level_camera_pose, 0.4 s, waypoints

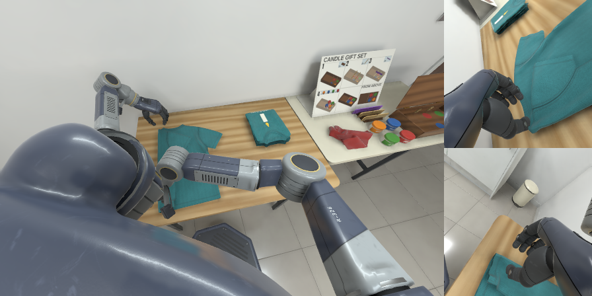R -226 542 138, 0 100 -1, -98 -1 -21, 31, tips 15 24 124, 21 70 125, 4 70 125, -13 70 122, -27 72 110. L -302 541 507, 0 100 0, -98 -1 -21, 31, tips 15 -24 124, 21 -70 125, 4 -70 126, -13 -70 121, -28 -72 109. Base. Head 30 56. Camera 1433, 0 83 56, 100 0 0
R444635284500600499402499479031t500500500i500500500m500500500r500500500l500500500 L425635377500600500402499479031t500500500i500500500m500500500r500500500l500500500 B500500500 E500500

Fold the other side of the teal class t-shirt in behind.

R471638291500600499402500479031m500501500r500499500 L463638375500600500402500479031r501500500
